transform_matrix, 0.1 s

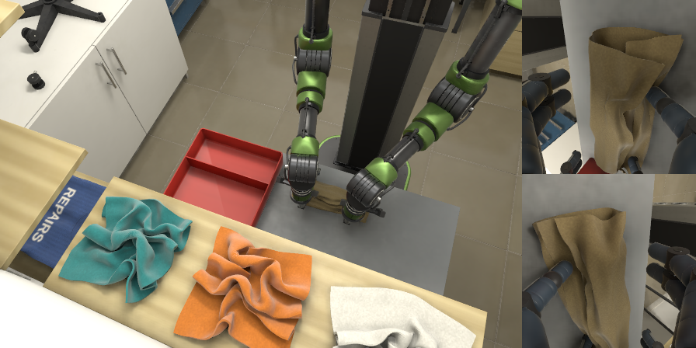R 394 -121 43, -56 1 -83, -83 -1 56, 78, tips 0 -47 146, 12 48 147, -12 47 147. L 394 24 43, -56 -7 -83, 83 -4 -56, 79, tips 0 48 146, 12 -48 146, -12 -48 147. Base. Camera 951 33 1183, -42 -24 -88, -38 92 -8
right matrix: -0.001 -0.830 -0.558 0.394 -1.000 -0.008 0.014 -0.121 -0.016 0.558 -0.830 0.043; gripper: 0.078; thumb: 0.000 -0.047 0.146; index: 0.012 0.048 0.147; middle: -0.012 0.047 0.147
left matrix: -0.004 0.830 -0.558 0.394 0.996 -0.045 -0.074 0.024 -0.086 -0.557 -0.826 0.043; gripper: 0.079; thumb: 0.000 0.048 0.146; index: 0.012 -0.048 0.146; middle: -0.012 -0.048 0.147
base: 0.000 0.000 0.000

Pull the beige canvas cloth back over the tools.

right matrix: -0.001 -0.827 -0.562 0.394 -1.000 -0.007 0.013 -0.121 -0.015 0.562 -0.827 0.039; gripper: 0.080; thumb: 0.000 -0.049 0.146; middle: -0.012 0.048 0.147
left matrix: -0.004 0.828 -0.561 0.393 0.996 -0.045 -0.074 0.025 -0.086 -0.559 -0.825 0.039; gripper: 0.080; thumb: 0.000 0.049 0.146
